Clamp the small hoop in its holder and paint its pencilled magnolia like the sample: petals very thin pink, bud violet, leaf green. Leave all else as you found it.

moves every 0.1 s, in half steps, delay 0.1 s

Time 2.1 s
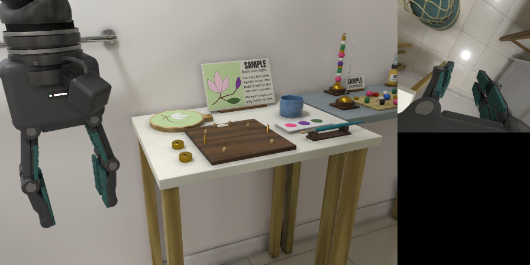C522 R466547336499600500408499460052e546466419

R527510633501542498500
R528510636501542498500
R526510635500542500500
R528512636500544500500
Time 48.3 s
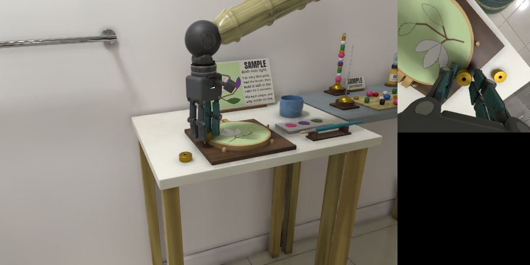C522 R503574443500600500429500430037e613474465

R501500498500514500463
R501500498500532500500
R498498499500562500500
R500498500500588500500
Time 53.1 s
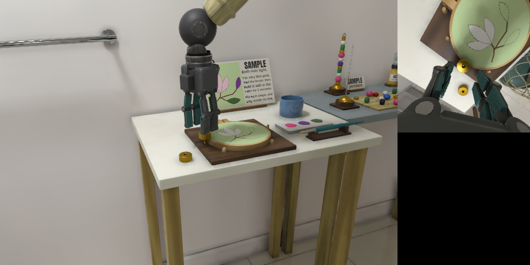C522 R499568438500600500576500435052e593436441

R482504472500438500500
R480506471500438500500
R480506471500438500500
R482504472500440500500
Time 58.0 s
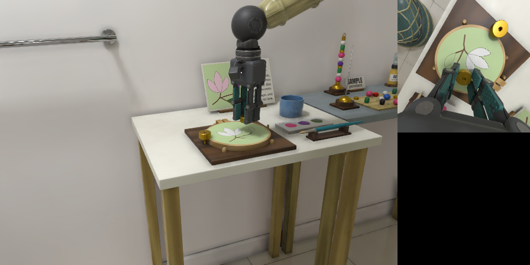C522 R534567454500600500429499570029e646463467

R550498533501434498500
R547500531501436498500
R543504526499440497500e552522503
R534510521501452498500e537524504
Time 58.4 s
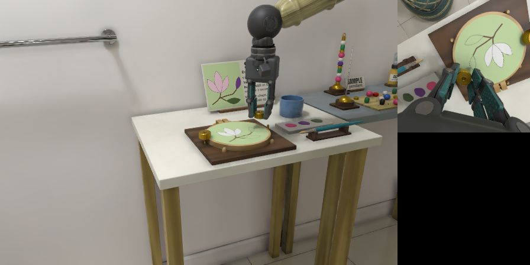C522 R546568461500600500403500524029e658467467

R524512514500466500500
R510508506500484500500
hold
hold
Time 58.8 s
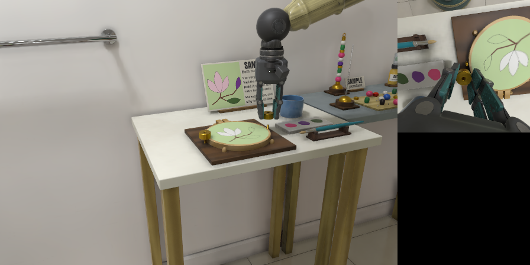C522 R549570464500600500400500509029e661470468

hold
R500500488
R497502477
R495504474
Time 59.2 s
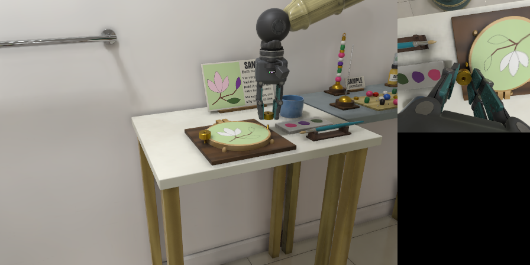C522 R549570461500600500400500509029e661470468

R496506479
R498508487
R499508495
R499508497
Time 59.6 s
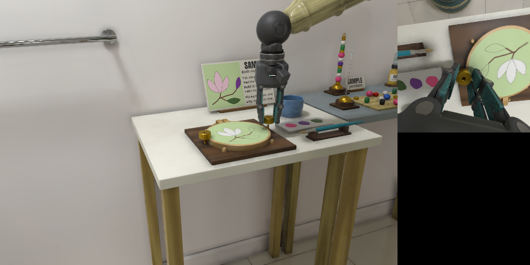C522 R548571458500600500400500509029e659470468

R499508497
R499506497
R500506500
hold
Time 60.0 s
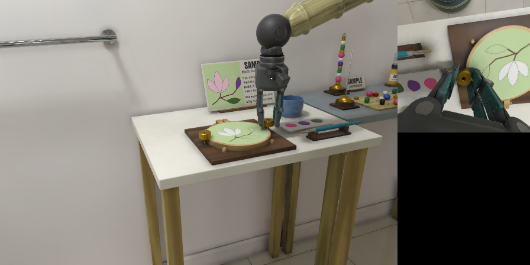C522 R548573458500600500400500509029e659470468

hold
R500500500
hold
hold
R500500500500512500500
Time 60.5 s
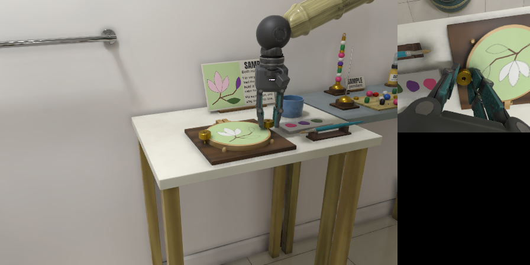C522 R548574458500600500400500509029e659470468

R500500500500530500500
R500500500500562500500
R500500500500588500500
R500500500500602500500
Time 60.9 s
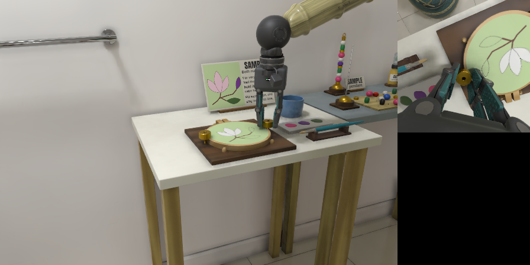C522 R548574458500600500418500557029e658469468

R500500500500604500500
R500500500500604500500e497494498
R500500500500604500500
R500500500500604500500
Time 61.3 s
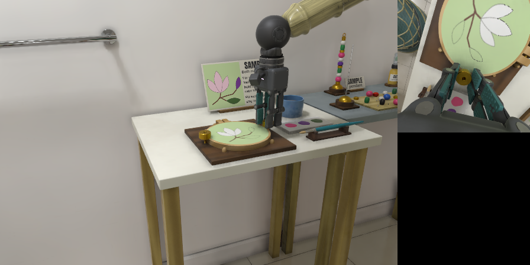C522 R548574458500600500473500596029e657467467

R500500500500604500500
R500500500500606500500
R500500500500604500500
R500500500502604501500e497492498
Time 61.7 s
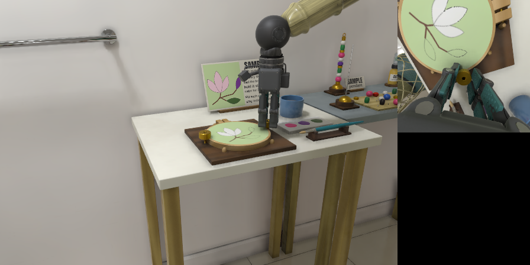C522 R548574458501600500556500583029e655463466

R500500500502604501500
R500500500502604501500
R500500500502604501500
R500500500502604501500
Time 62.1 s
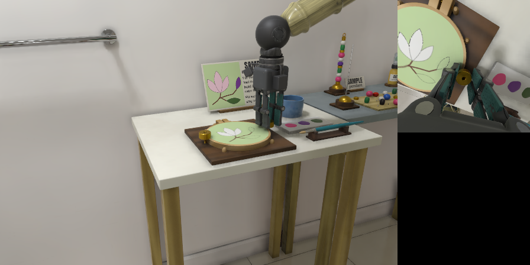C522 R548574458500600500598500520029e654461466

R500500500502604501500
R500500500502604501500
R500500500502604501500
R500500500502602501500e494484494
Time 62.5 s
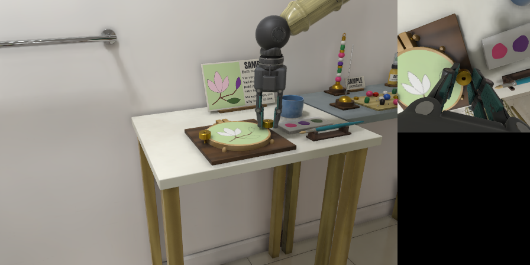C522 R548574458500600499584499446029e652457464

R500500500502604501500
R500500500500598500500e474452482
R500500500500562500500
R500500500503522499500
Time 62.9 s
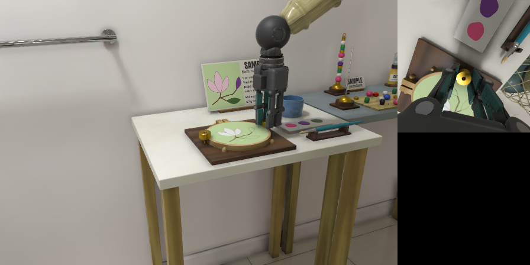C522 R548574458500600499542499409029e648450462

hold
hold
R500498500500500500500
hold
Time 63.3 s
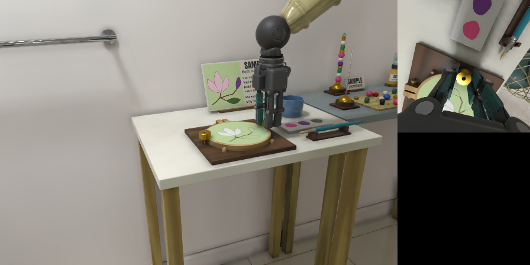C522 R548574458500600499542499409029e648450462

hold
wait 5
R500498500500498500510
R500500500503486499508
R500500500503470499500
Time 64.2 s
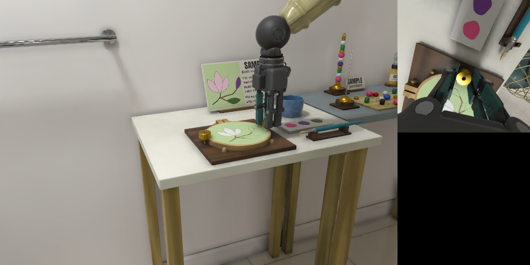C522 R548574458500600500546500411038e648450462

R501500498500438500500
R501500498500410500500
R500500500500398500500
R498500499500396500500
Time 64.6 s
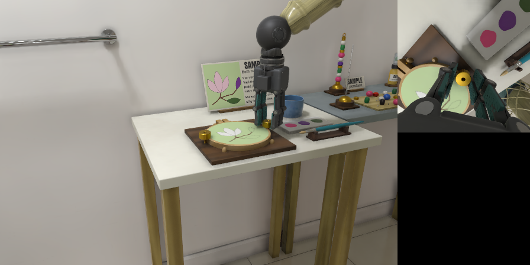C522 R548574458500600500587500451037e650453463

R500500500500396500500
R501500498500394500500e514526508
R500498500500396500500
R500500500500396500500
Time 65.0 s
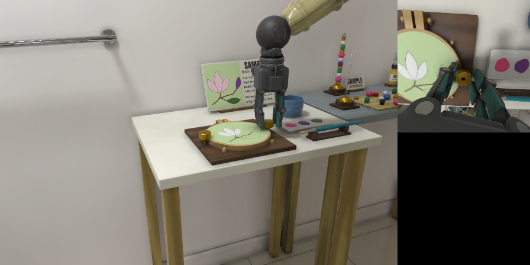C522 R548574458500600500596500526037e653458465

R498500499500394500500
R499500497501394498500
R499498497500396500500
R498500499500396500500
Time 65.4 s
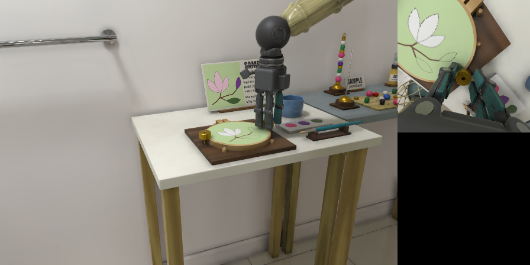C522 R548574458500600500550500587037e654461466

R500500500500396500500e510520506
R500500500500396500500
R501500498500394500500
R498498499500394500500
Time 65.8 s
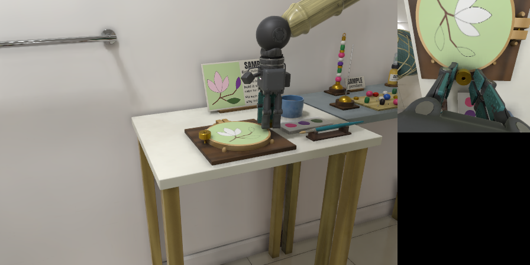C522 R548574458500600500474500597037e656465467

R498498499500396500500
R500500500500396500500
R501500498500396500500e507516504
R501500498500394500500
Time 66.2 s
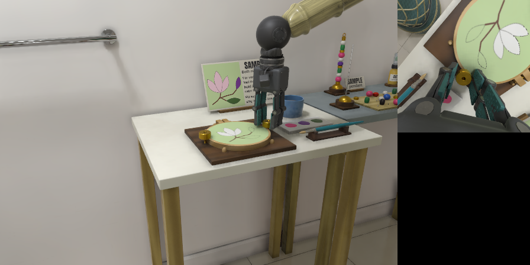C522 R548574458500600500410500543037e658467467

R500500500501396498500
R498498499501394498500
R498498499500394500500
R498500499500394500500e510516503
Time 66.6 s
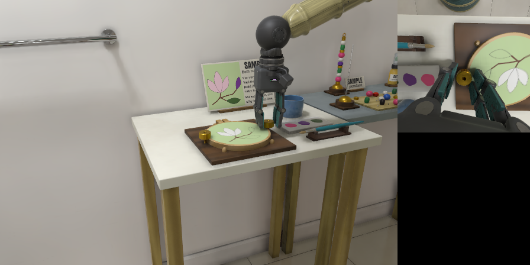C522 R548574458500600500403500475037e658469468

R500500500500396500500
R501500498500396500500
R499498497500396500500
R499500497500402500500
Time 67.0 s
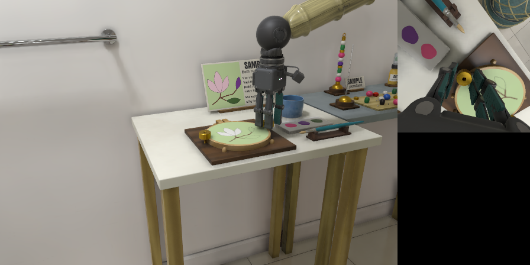C522 R548574458500600500456500410037e659472468

R500500500500438500500
hold
hold
hold
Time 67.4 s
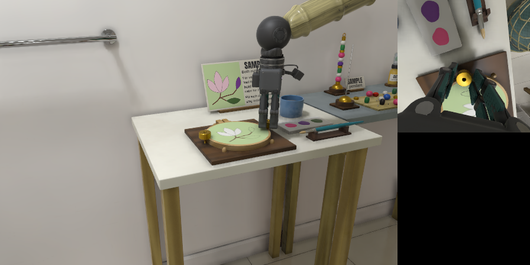C522 R548574458500600500473499404037e660472468

hold
R498500499500512500484
R498500499500530500500
R498498499500562500500
R500498500500590500500e498496499
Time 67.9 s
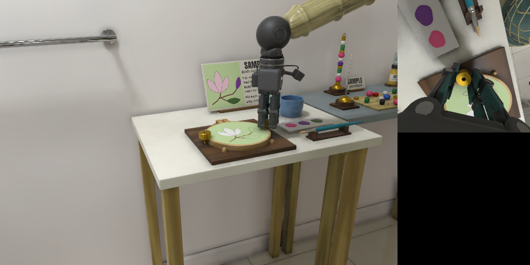C522 R548574458500600500443499418029e659472468

R500498500500602500500
R500498500500604500500
R500498500500606500500
R500498500500606500500
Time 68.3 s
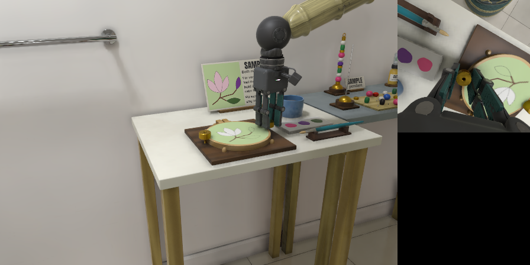C522 R548574458500600500404500472029e658470468

R500498500500604500500e498494499
R500498500500604500500
R500498500500604500500
R500498500500606500500
